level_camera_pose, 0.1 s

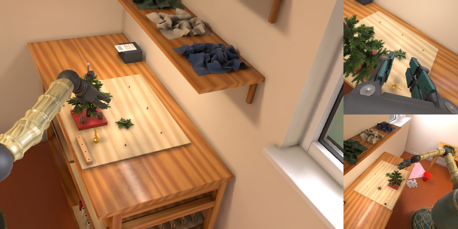R -183 1046 1420, 47 71 52, 74 1 -68, 39. Camera 2084, 7 61 79, 99 -12 0
R454762605547571552574501432039

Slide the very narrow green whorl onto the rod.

R465773609544571555578501437039
